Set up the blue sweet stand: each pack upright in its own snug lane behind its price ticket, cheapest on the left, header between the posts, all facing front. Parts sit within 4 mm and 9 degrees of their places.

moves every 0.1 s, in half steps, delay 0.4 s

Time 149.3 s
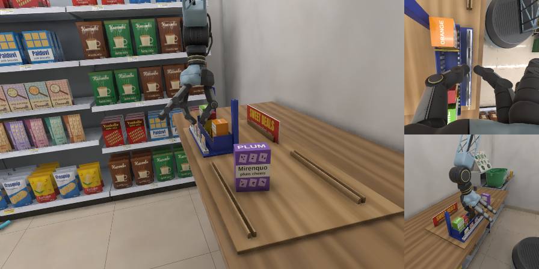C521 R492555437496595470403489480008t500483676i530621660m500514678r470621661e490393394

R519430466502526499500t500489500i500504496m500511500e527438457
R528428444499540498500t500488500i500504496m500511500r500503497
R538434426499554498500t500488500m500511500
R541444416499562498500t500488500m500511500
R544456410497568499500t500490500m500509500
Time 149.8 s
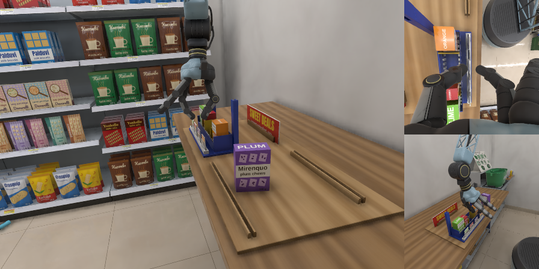C521 R492548435494595470402489485020t500477676i530622659m500521678r470623659e491388392

R545466407497568499500
R545476407497566499500
R544482410497566499500
R544490410497566499500
R546496409497566499500
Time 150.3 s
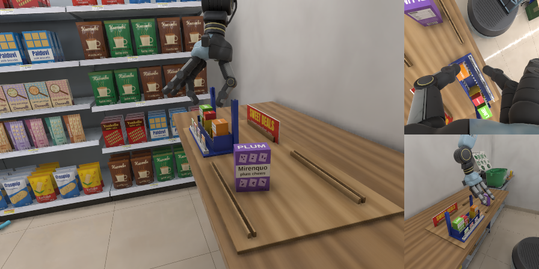C521 R502534415482595476407492537052t500461676i530622659m500537678r470625657e500371373

R545502407497566499500
R543508408497566499500
R539518413497562499500
R537526421498556501500
R530538433498548501500
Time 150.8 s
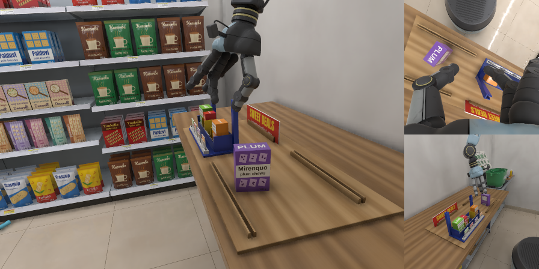C521 R513530391472595488445494583056t500459676i530622659m500538678r470625657e507364352

R526546445498540501500
R517548463497526499500
R509544480499514498500
R504528495
R499510498
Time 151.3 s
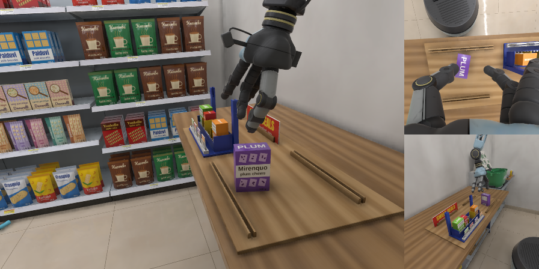C521 R523537371469595502493496600056t500459676i530622659m500538678r470625657e513366332

hold
R498498501500500500500
R500502500
R499520498
R498540497
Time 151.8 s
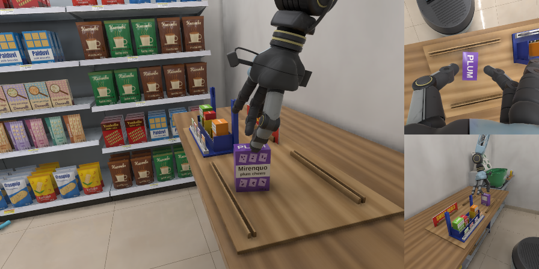C521 R524545367469595504503496600056t500459676i530622659m500538678r470625657e515373328

R496546498
R497538499
R500520500
R500508500
hold
